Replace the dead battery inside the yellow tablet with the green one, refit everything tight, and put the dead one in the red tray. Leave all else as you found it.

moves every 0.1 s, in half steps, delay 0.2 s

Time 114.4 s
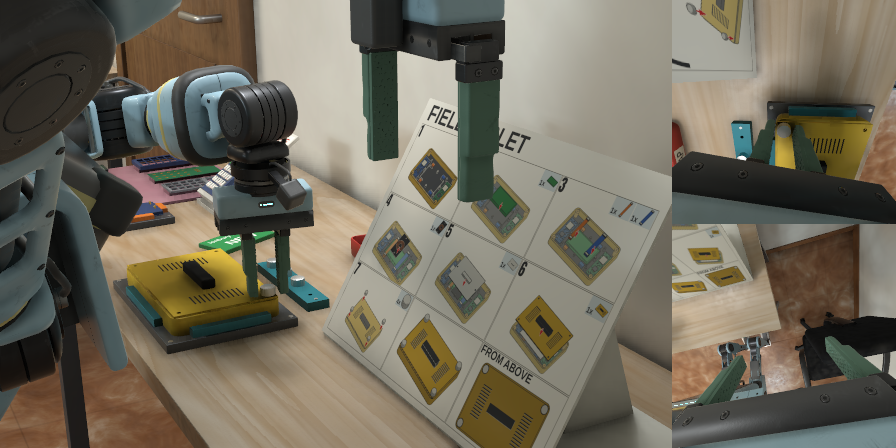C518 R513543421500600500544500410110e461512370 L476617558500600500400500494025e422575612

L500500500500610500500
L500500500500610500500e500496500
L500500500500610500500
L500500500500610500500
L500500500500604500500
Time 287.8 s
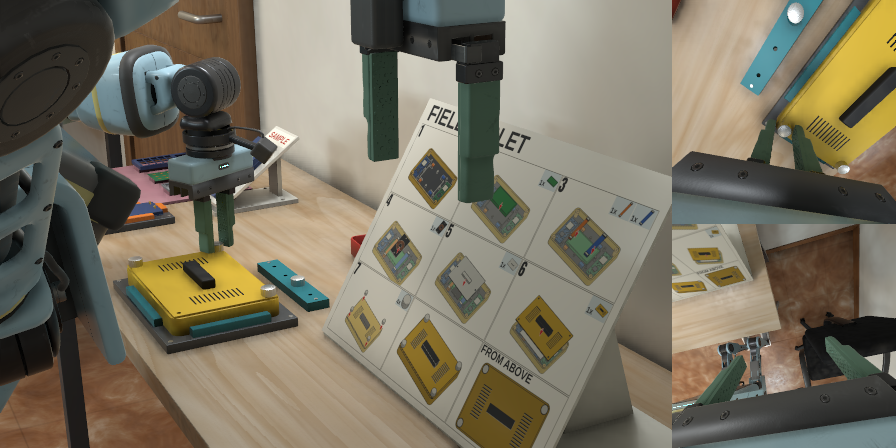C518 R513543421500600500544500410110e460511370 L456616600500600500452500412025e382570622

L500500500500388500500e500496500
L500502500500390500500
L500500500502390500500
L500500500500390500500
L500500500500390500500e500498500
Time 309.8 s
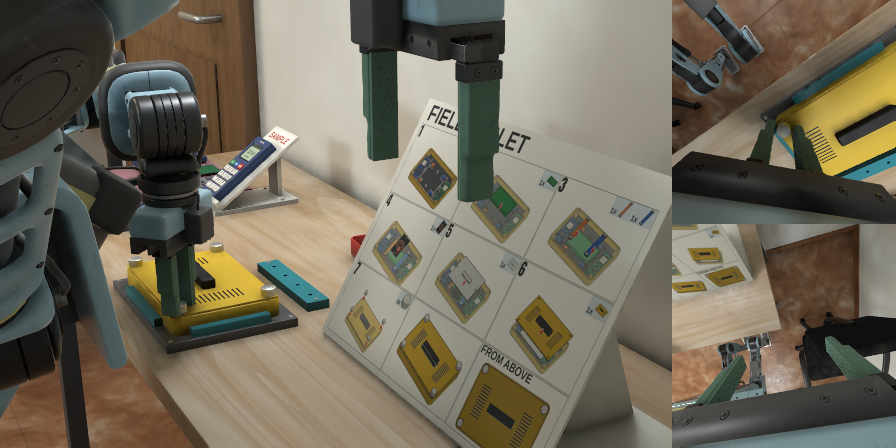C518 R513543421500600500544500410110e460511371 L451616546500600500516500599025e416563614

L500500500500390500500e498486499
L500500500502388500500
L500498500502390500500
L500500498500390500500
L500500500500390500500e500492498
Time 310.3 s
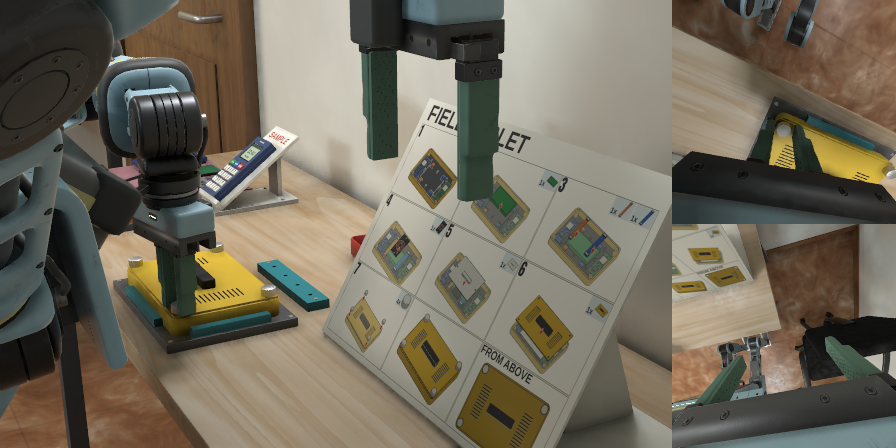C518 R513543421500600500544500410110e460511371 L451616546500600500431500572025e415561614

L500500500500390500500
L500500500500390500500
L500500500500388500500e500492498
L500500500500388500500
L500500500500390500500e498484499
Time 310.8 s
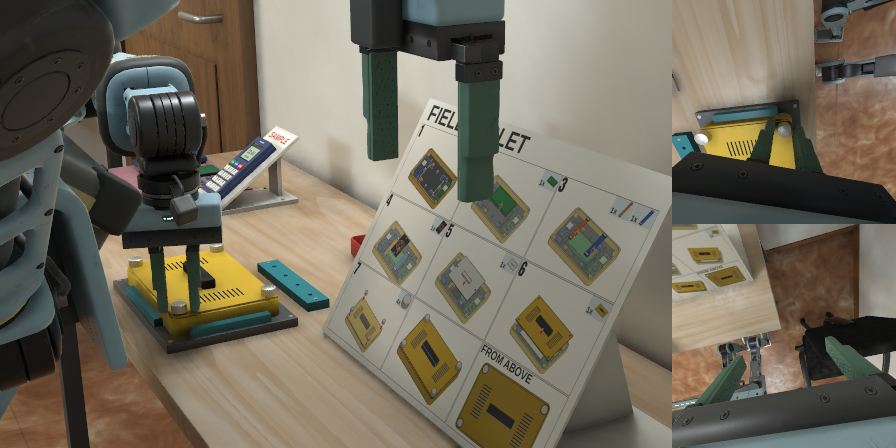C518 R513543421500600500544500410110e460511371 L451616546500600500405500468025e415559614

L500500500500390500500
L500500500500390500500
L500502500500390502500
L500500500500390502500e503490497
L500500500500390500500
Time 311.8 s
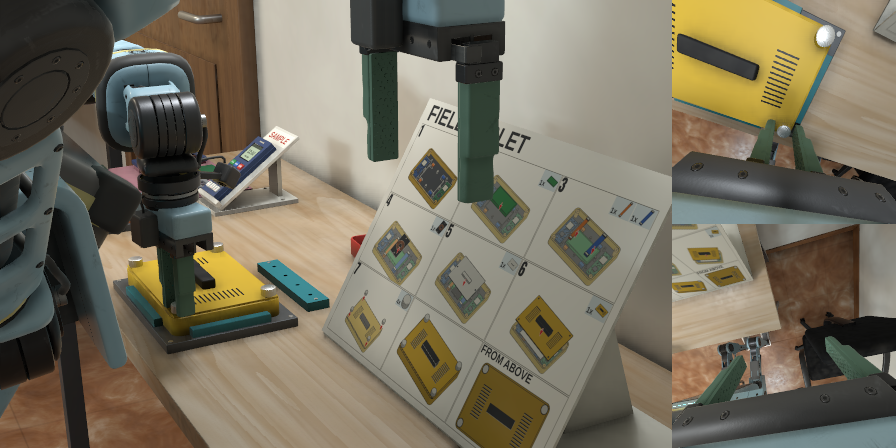C518 R513543421500600500544500410110e460511370 L451616546500600500564500423025e415555614

L500498500502396500484
L500500500500434500500
hold
L500500500500496500500
hold
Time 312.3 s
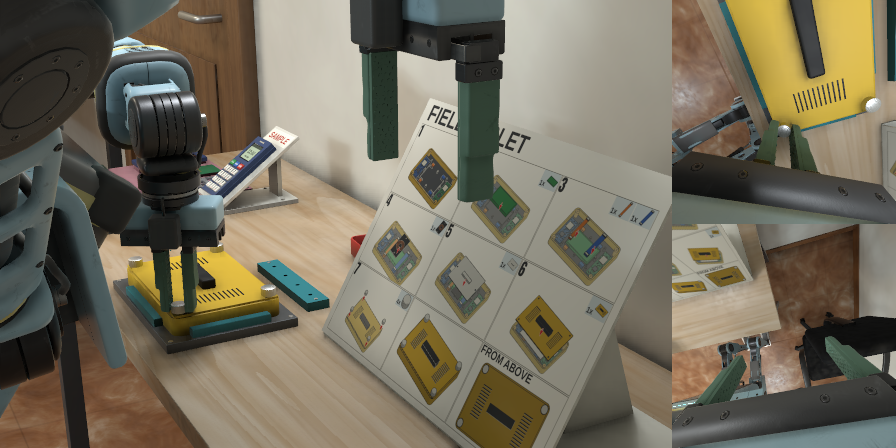C518 R513543421500600500544500410110e460511370 L451616546500600500600500493017e415553613

hold
L500500500500546500500e500500500
L500500500500592500500
L500500500498610500500
L500500500498610500500e499510502
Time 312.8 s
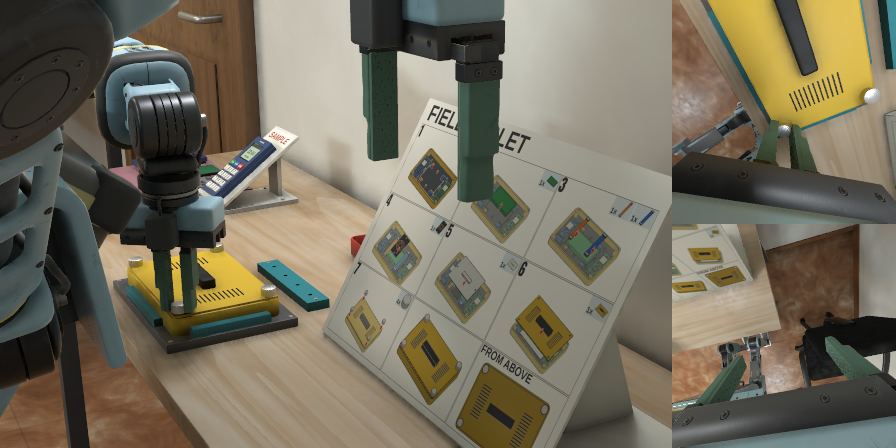C518 R513543421500600500544500410110e460511370 L451616546500600501596500471016e415553613

L500500500500610500500
L500500500500612500500e500508502
L500500500500612500500
L500500500498610500500e499506502
L500500500498610500500
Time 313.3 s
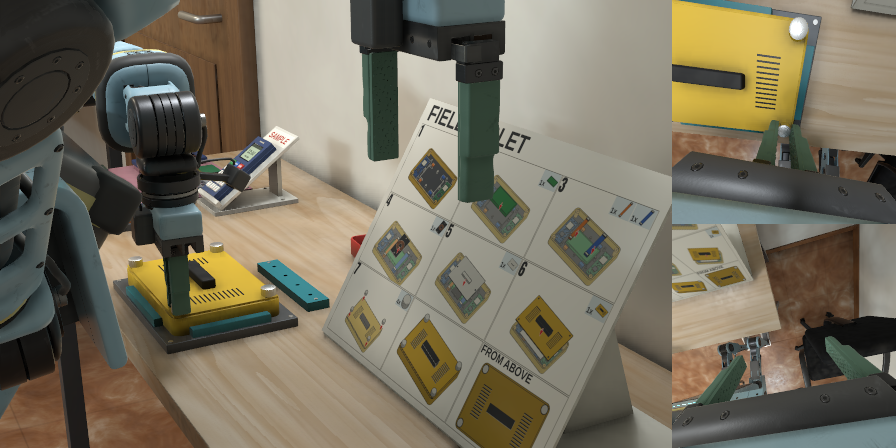C518 R513543421500600500544500410110e460511370 L451616546500600500525500403016e415555614

L500500500500610500500
L500500500500610500500e500508502
L500500500500610500500
L500500500500612500500e502506500
L500500500500612500500
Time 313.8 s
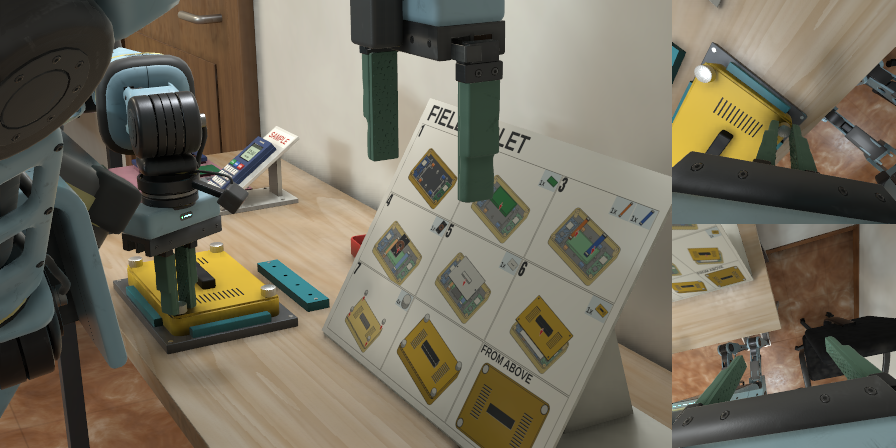C518 R513543421500600500544500410110e460511370 L451616546500600500431500428016e415558614

L500500502500610500500e500506500
L500500502500610500500
L500500502500610500500
L500500502500610500500e500506500
L500500502500612500500
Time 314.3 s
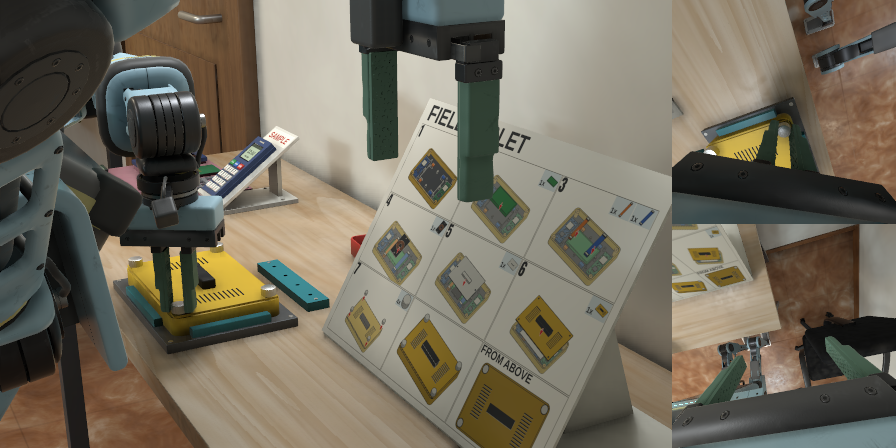C518 R513543421500600500544500410110e460512371 L451616546500600500403500522016e415560614

L500500502500612500500
L500500502500610502500e504506499
L500500502500610500500
L500500502500610500500e500504500
L500500502500610500500
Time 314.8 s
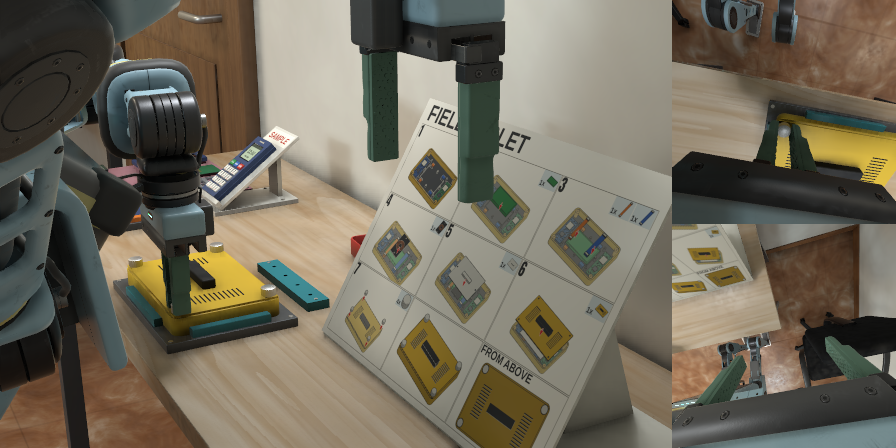C518 R513544421500600500544500410110e460512371 L451616546500600500469500595016e416562614

L500500502500610500500
L500500500500604500510e503504497
L500500500500566500508
L500500500500524500500
hold
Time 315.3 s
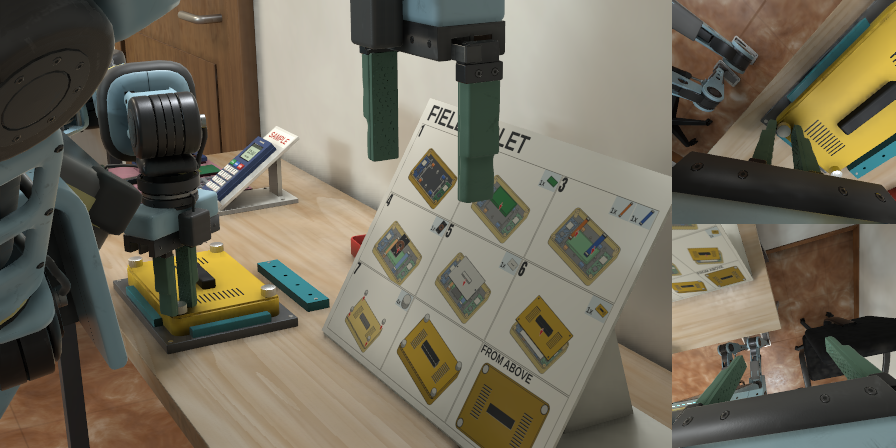C518 R513543421500600500544500410110e460511371 L451616546500600500560500580026e416564614

L500500500500492500500
L500500500500454500500
L500500500500414500500
L500500500500394500500e498490500
L500500500500390500500
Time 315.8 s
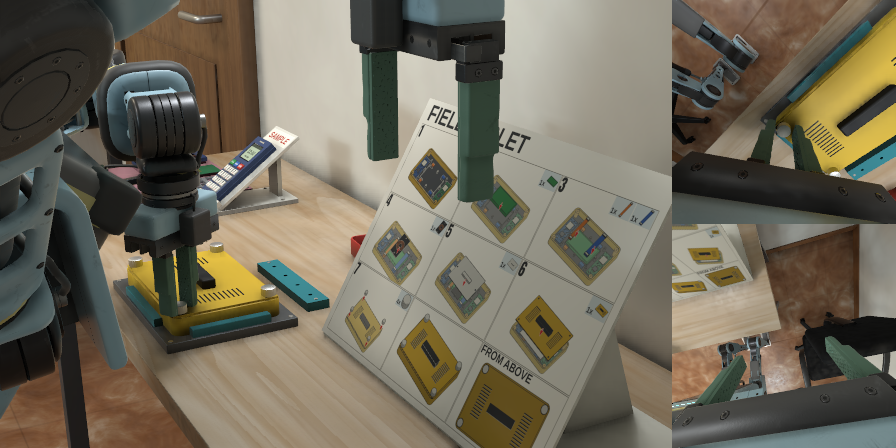C518 R513543421500600500544500410110e460511371 L451616546500600500536500593024e416564614

L500500500500388500500
L500500500500388500500e500490498
L500500500500390500500
L500500500500390500500
L500500500500390500500e498488499
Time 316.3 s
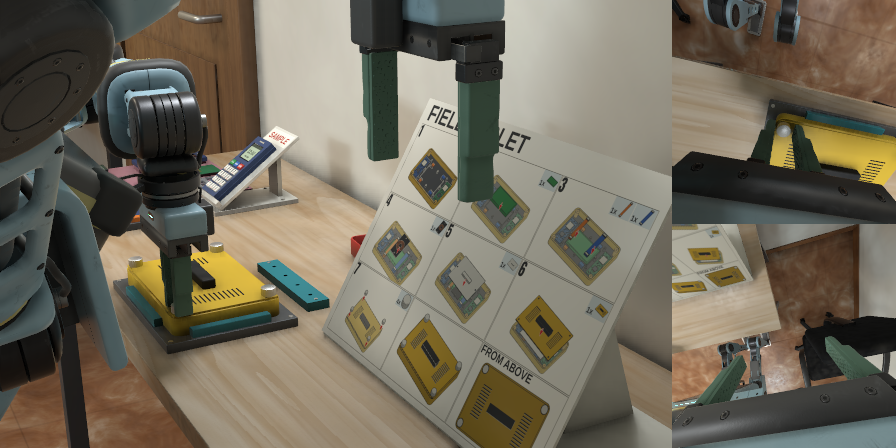C518 R513543421500600500544500410110e460512371 L451616546500600500438500579024e415561614

L500500500500390500500
L502500500502390500500
L500502500500390502500
L500498500500390500500e500488498
L500498500500388500500
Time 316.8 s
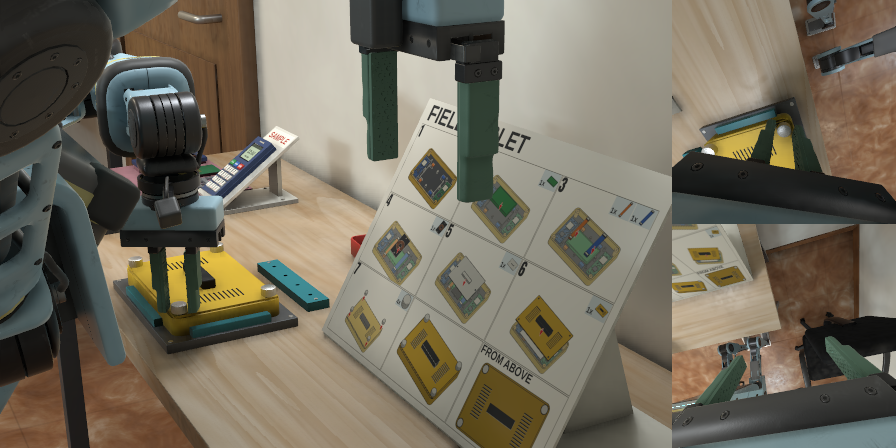C518 R513543421500600500544500410110e460511370 L451616546500600500400500499024e415560614

L500500500500388500500
L500500500500390500500e501490496
L498500500500390500500
L500500500500390500500
L500500500500390500500e501492498
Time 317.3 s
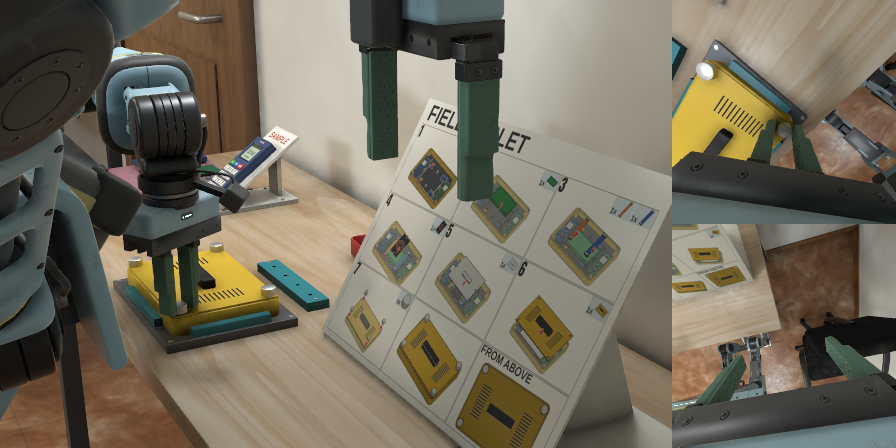C518 R513543421500600500544500410110e460512371 L451616546500600500449500414024e415558614

L500500500500390500500
L500500500500390500500e499486496
L500502500500388502500
L500500500500388500500
L500498500500398500500e498488499
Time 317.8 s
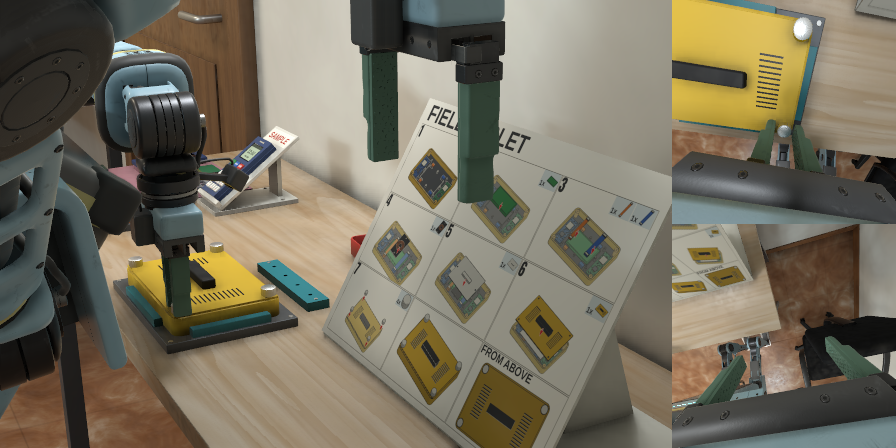C518 R513544421500600500544500410110e460511370 L451616546500600500547500412024e415555614

L500500500500436500500
L500500500500476500500
hold
L500500500500500500485
hold
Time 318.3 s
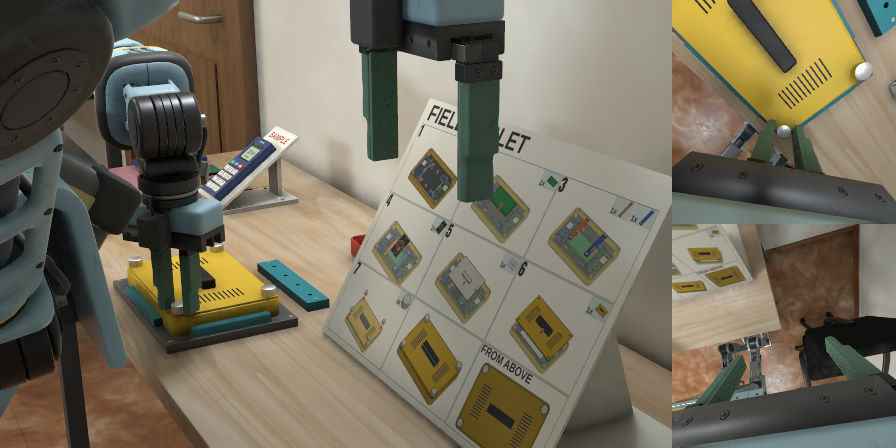C518 R513543421500600500544500410110e460511370 L451616546500600500589500454024e414553614

hold
hold
L500500500500508500500
L500500500500546500500
L500500500500586500500
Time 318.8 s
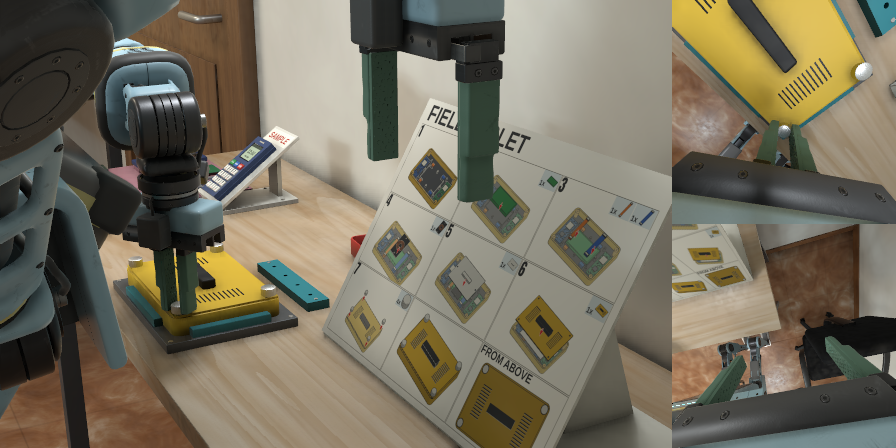C518 R513543421500600500544500410110e460511370 L451616546500600500588500453016e415553613

L500500500500606500500e502506500
L500500500500610500500
L500500500500610500500
L500500500500612500500
L500500500500612500500e502506500
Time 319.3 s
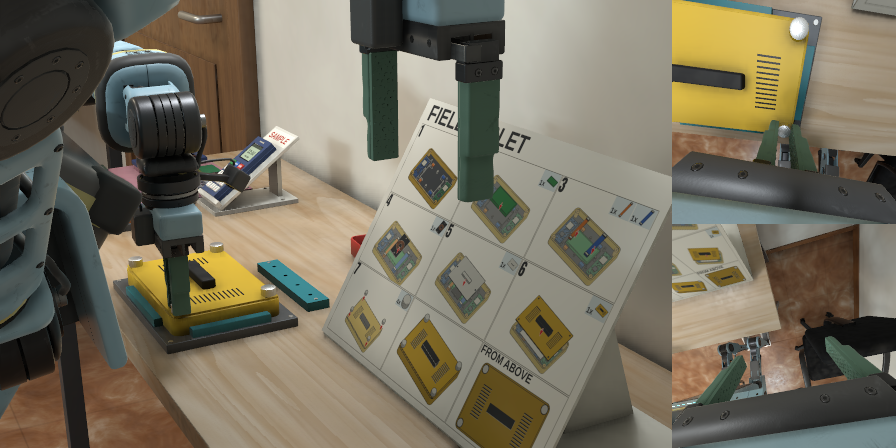C518 R513543421500600500544500410110e460511370 L451616546500600500525500403016e415555614

L500500500500610500500
L500500500500610500500
L500498500500610500500e502508500
L500498500500610500500
L500498502500610500500e498500500
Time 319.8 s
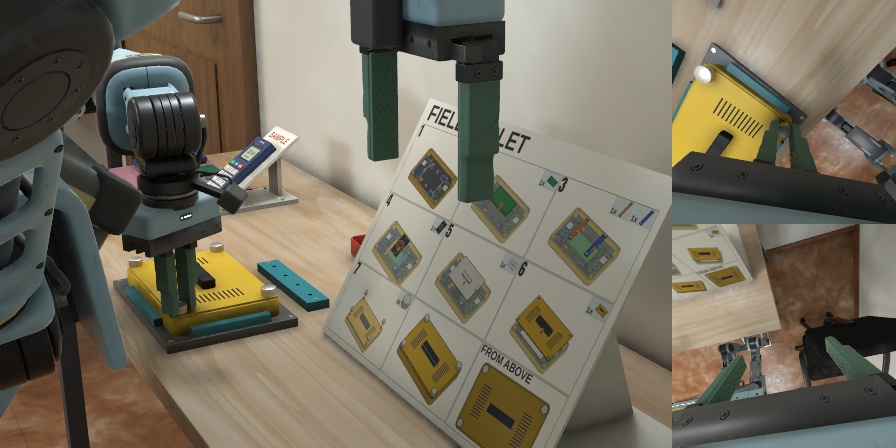C518 R513543421500600500544500410110e460511370 L451616546500600500430500428016e415558614

L500498502500612500500
L500498502500610500500
L500498502500610500500
L500498502500612500500e500502500
L500498502500610500500
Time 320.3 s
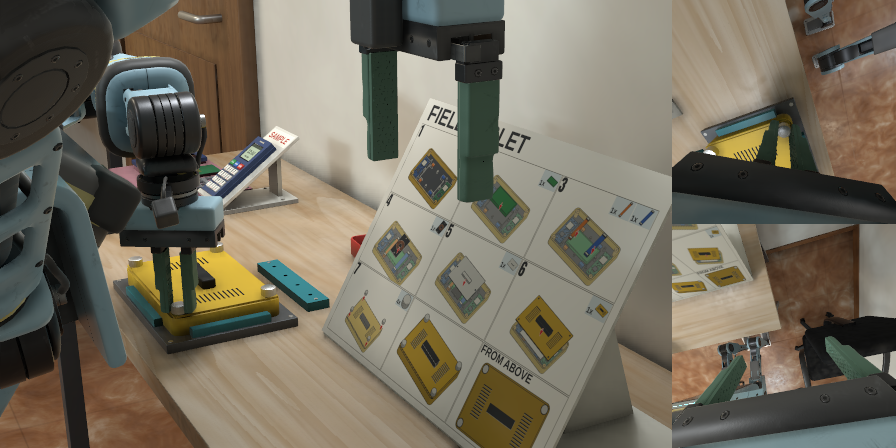C518 R513543421500600500544500410110e460511370 L451616546500600499402500522016e415560614

L500498502500610500500
L502498501500610500500
L502498500500612500500e505502497
L502498500500612500500
L502498500500612500500
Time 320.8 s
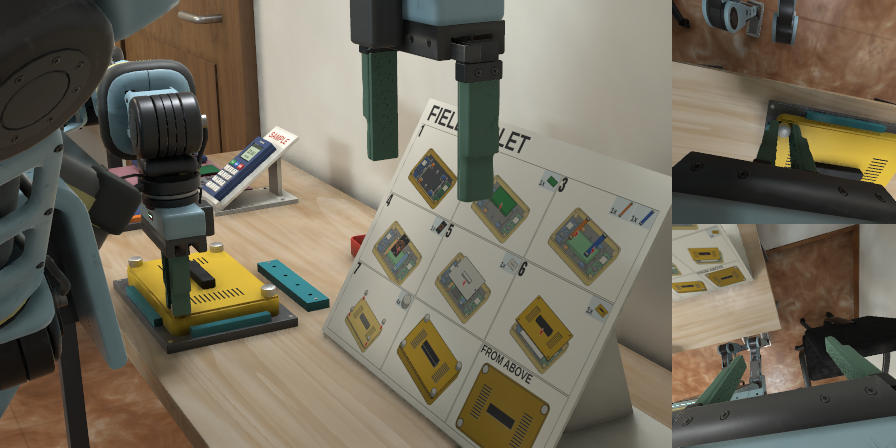C518 R513543421500600500544500410110e460511370 L451616546499600499468500595016e415563615

L502498500500610498500e500504500
L502498500500602498510
L502498500500566500509
L500498500
hold
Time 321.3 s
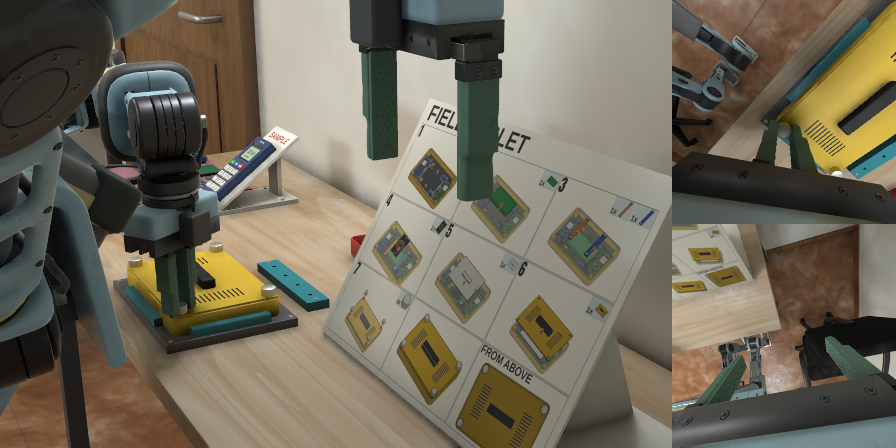C518 R513543421500600500544500410110e460511370 L451616546500600500562500578025e416564614

hold
hold
hold
L500500500500454500500
L500500500500410500500e497494503
L500500500500390500500
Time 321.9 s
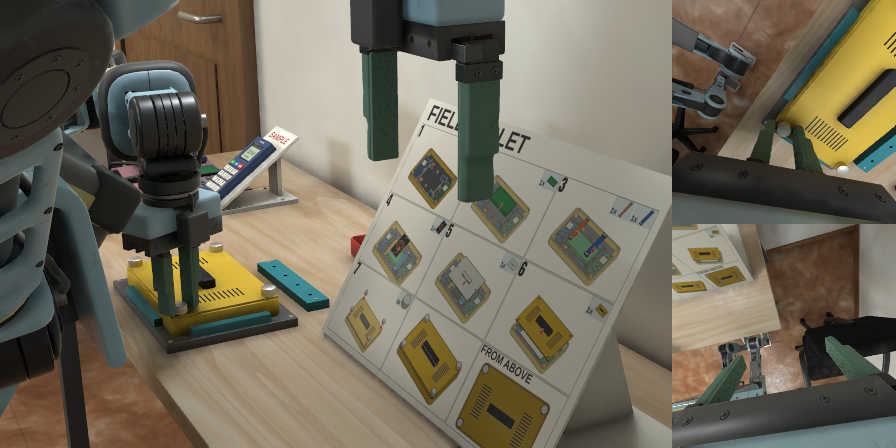C518 R513543421500600500544500410110e460511370 L451616546500600500561500579025e416564614

L500500500500390500500e496488501
L500500500500390500500
L500500500502390500500
L500500500502388500500e499492502
L500500500500390500500
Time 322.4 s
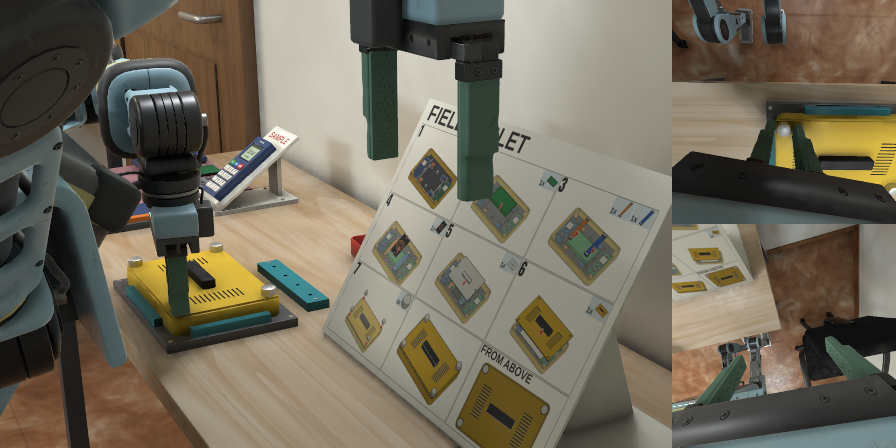C518 R513543421500600500544500410110e460511370 L451616546500600500466500594025e415562614

L500500500500390500500
L500500500500388500500e500490498
L500500500500388500500
L500500500500390500500
L500500500500390500500e501488496
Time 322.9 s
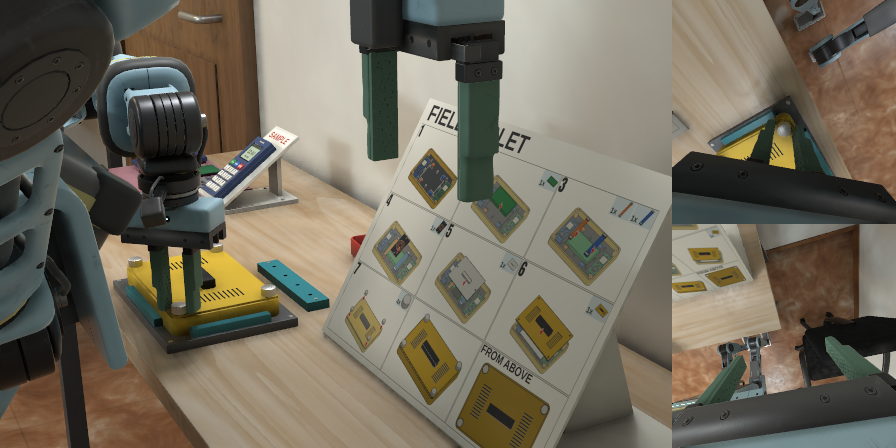C518 R513543421500600500544500410110e460511371 L451616546500600500402500519025e415560614

L500500500500390500500
L500500500500390500500
L500500500500390502500e500492500
L500500500500390502500
L500500498500388500500
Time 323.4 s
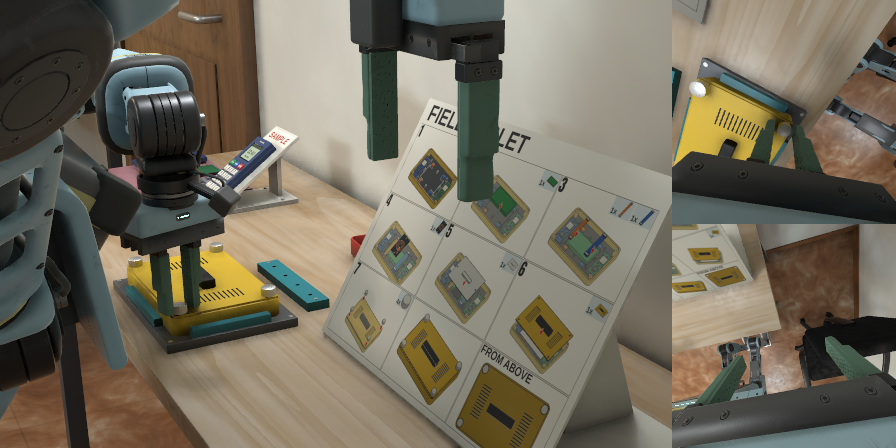C518 R513543421500600500544500410110e460511371 L451616546500600500432500426025e415558614

L500502500500388500500e502490500
L500500500502390500500
L500498500502390500500
L500500500500390500500e498488499
L500500500500388500500
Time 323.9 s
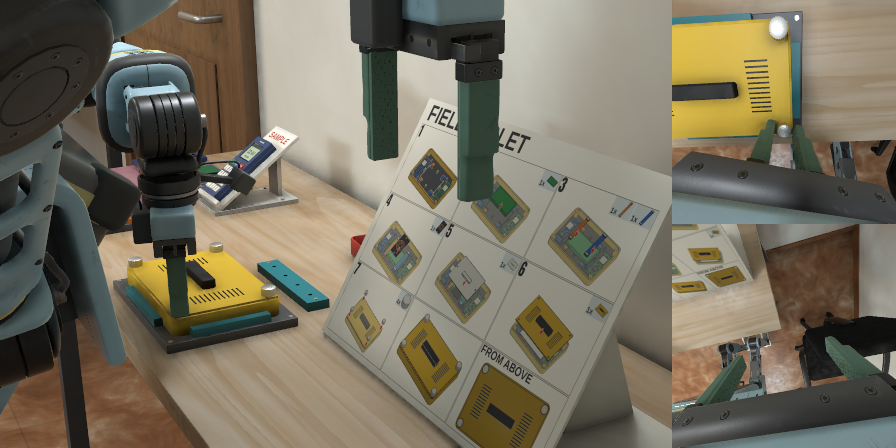C518 R513543421500600500544500410110e460511370 L451616546500600501528500404025e415556614

L500500500500396500500
L500498500500436500500
L500500500500476500500
hold
L500500500500500500484
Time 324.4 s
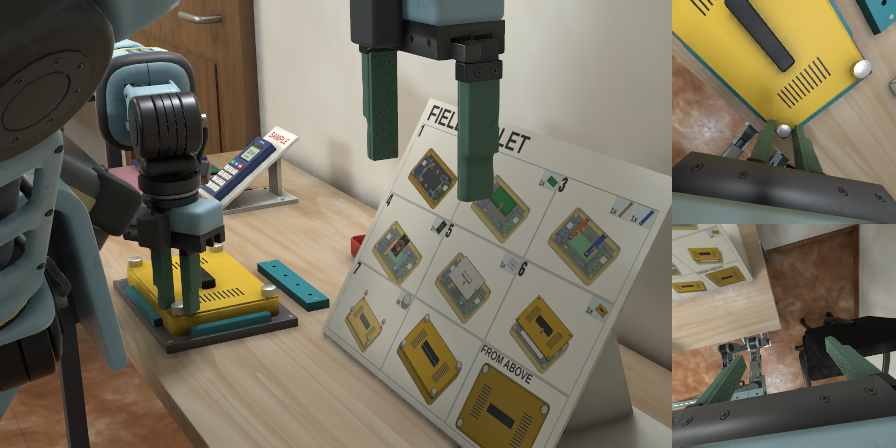C518 R513543421500600500544500410110e460512371 L451616546500600500588500453025e415554613

hold
hold
hold
L500500500500508500500
L500500500500546500500
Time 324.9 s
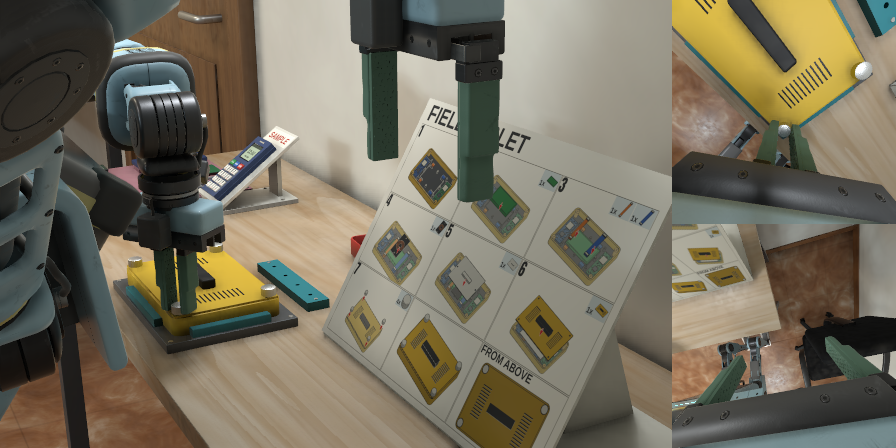C518 R513543421500600500544500410110e460512371 L451616546500600500589500454016e415554613

L500500500500586500500e499500502
L500500500500606500500
L500500500498610500500
L500500500498610500500e499508502
L500500500500610500500
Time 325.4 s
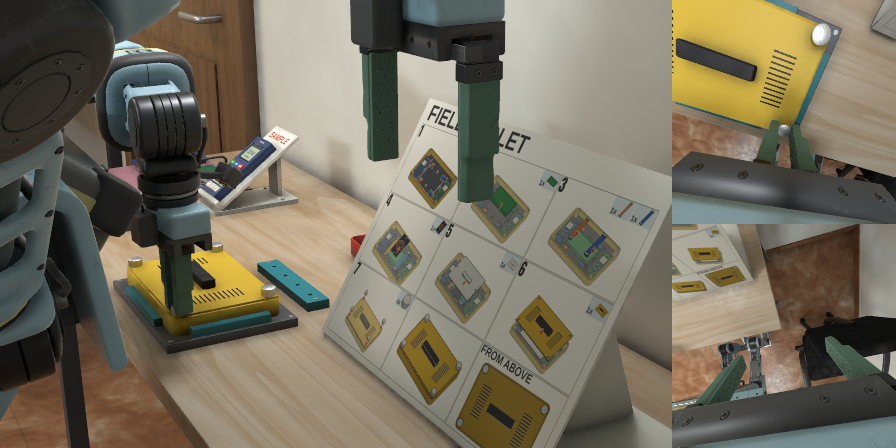C518 R513543421500600500544500410110e460512371 L451616546500600500544500410016e415554613

L500500500500612500500
L500500500498612500500
L500500500498610500500e500506500
L500500500500610500500
L500500500500610500500
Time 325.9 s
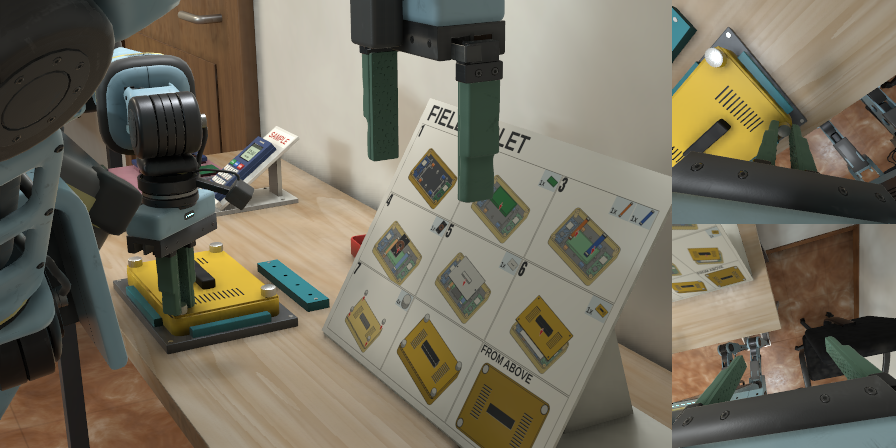C518 R513543421500600500544500410110e460511371 L451616546500600500446500416016e415558614

L500500500498612500500e500506500
L500500500498612500500
L500500500500610500500
L500500500500610500500e502506500
L500500500500612500500
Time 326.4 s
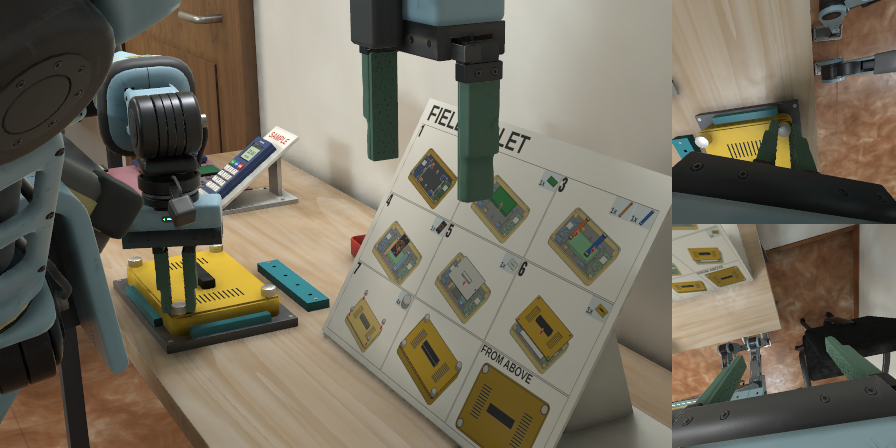C518 R513543421500600500544500410110e460512371 L451616546500600500400500502016e415559614

L500500500500612500500
L500500500498610500500e501506498
L500500500498610500500
L500500500500610500500
L500500500500610500500e502504500
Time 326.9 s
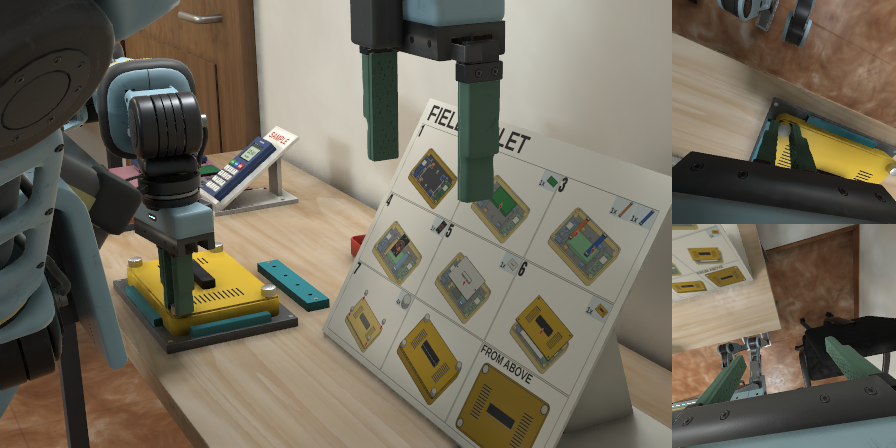C518 R513543421500600500544500410110e460511371 L451616546500600500450500586016e416562614

L500500500500612500500
L500500500500612500500
L500500500498606500500
L500500500498566500500
L500500502500526500500
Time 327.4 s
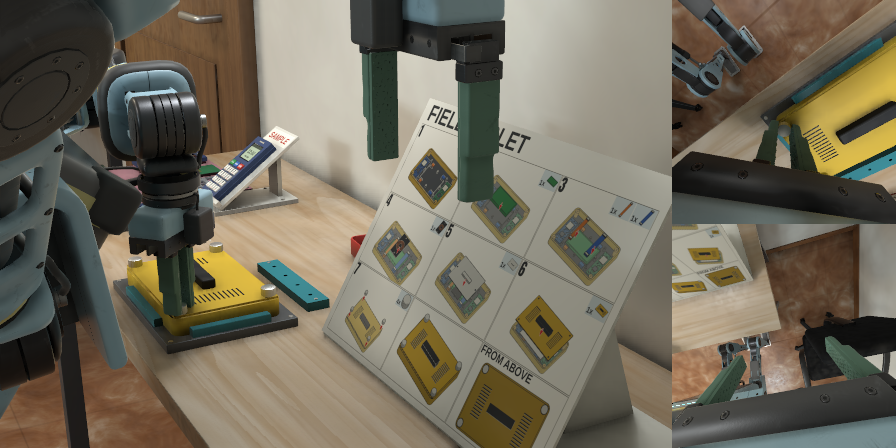C518 R513543421500600500544500410110e460511370 L451616546500600500547500588017e416564614

hold
hold
L500500500500500500512
hold
hold
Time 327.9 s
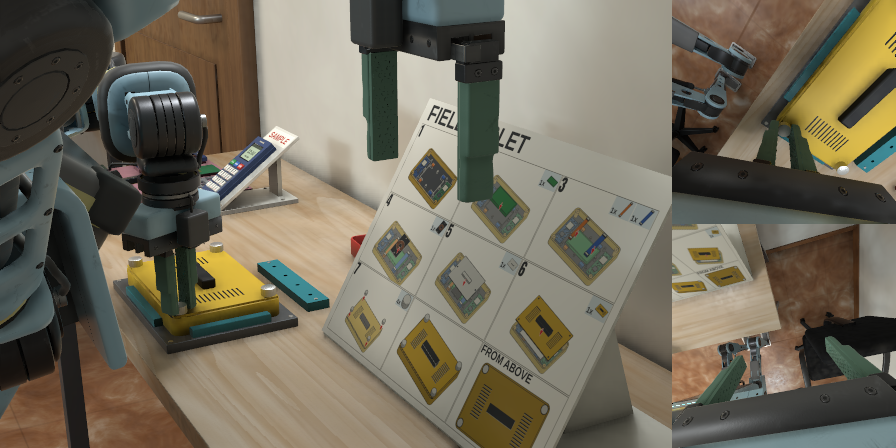C518 R513543421500600500544500410110e460511370 L451616546500600500564500577017e416565614

hold
L500494500e498490500
L500472500e496476501
L500444502
L502416501
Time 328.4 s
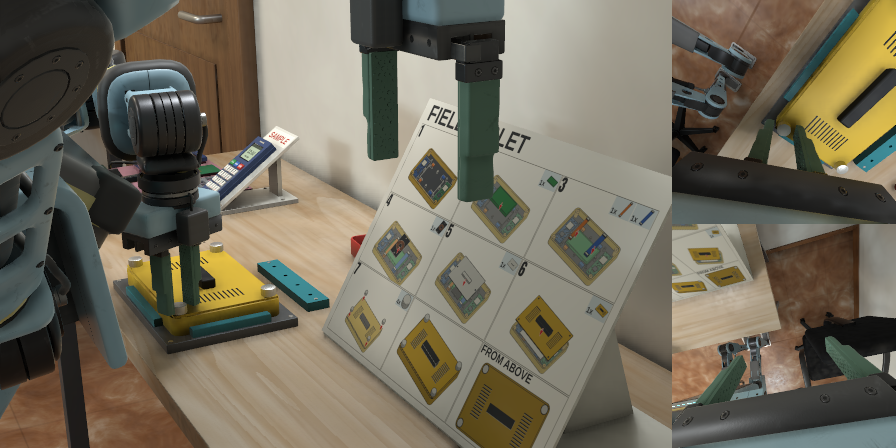C518 R513543421500600500544500410110e460511370 L451615546500600500564500577028e416564614

L502400500
L504404493e505444486
L508420484500500500540e516450480
L517452469500500500540e533464474
L521482460500500502540
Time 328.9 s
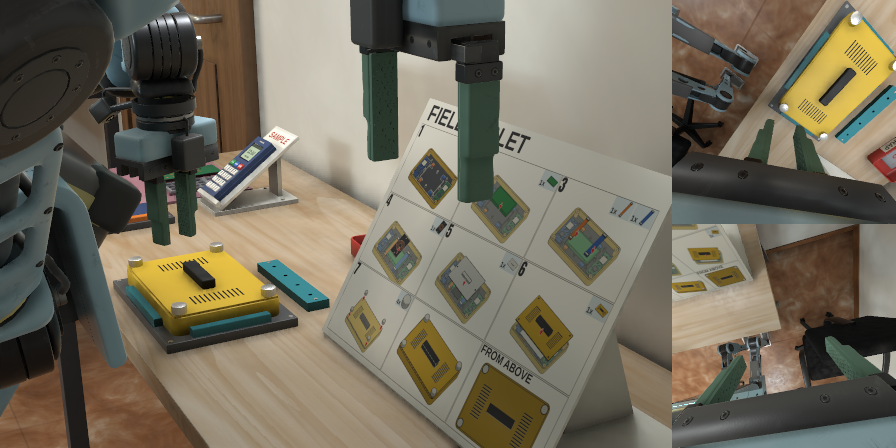C518 R513543421500600500544500410110e460511370 L452592545500600500564500577029e416552613

L514498472500500502530
hold
L500500500
hold
hold
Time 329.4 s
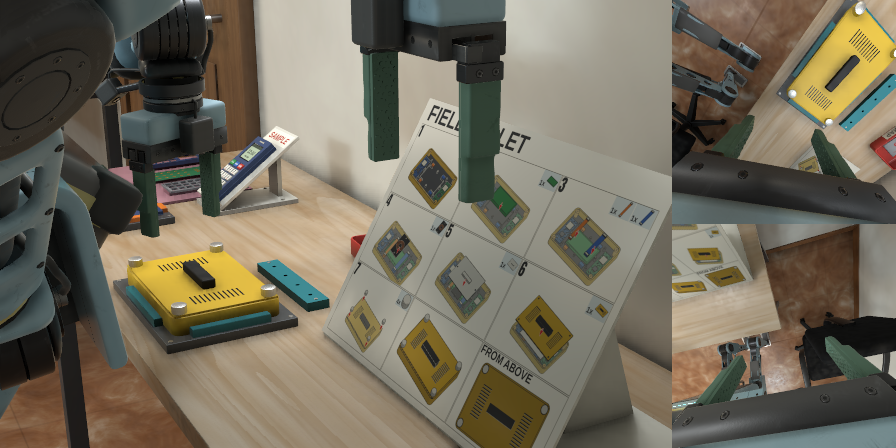C518 R513543421500600500544500410110e460511370 L455588538499600500564500577080e423547607

hold
hold
hold
hold
hold
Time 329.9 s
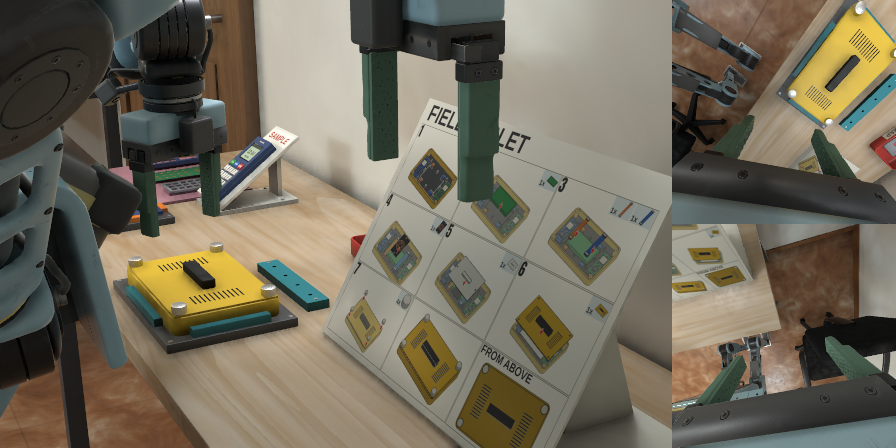C518 R513543421500600500544500410110e460511370 L455588538499600500564500577080e423547607

hold
hold
hold
hold
hold
